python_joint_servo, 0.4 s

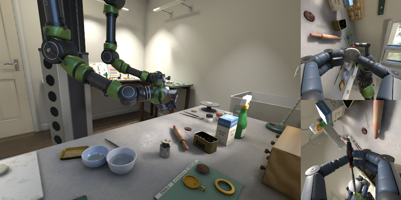R joints -6 -4 72 137 -39 65, 559 -34 175, 56 68 -47, -64 -1 -77, 5, tips 0 -12 128, 12 11 130, -12 10 130. L joints 5 -11 84 113 -70 54, 497 59 222, 58 -70 -42, 10 -45 89, 29, tips 0 23 128, 12 -23 131, -12 -23 131. Torso joints 775. Base. Camera 642 -701 360, -28 93 -25, 95 30 5
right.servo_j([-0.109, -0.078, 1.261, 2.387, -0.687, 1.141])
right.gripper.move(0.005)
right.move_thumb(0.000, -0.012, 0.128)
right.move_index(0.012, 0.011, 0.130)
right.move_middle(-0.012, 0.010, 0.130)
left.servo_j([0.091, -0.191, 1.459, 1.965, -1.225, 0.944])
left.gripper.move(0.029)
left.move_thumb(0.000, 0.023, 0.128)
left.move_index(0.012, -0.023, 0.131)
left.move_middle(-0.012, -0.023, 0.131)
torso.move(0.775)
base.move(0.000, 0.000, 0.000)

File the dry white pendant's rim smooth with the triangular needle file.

right.servo_j([0.078, 0.007, 1.032, 2.289, -0.905, 1.159])
right.gripper.move(0.000)
right.move_thumb(0.000, -0.003, 0.123)
right.move_index(0.012, 0.003, 0.126)
right.move_middle(-0.012, 0.002, 0.125)
left.servo_j([0.092, -0.192, 1.462, 1.965, -1.226, 0.944])
left.gripper.move(0.014)
left.move_thumb(0.000, 0.011, 0.123)
left.move_index(0.012, -0.013, 0.127)
left.move_middle(-0.012, -0.013, 0.126)
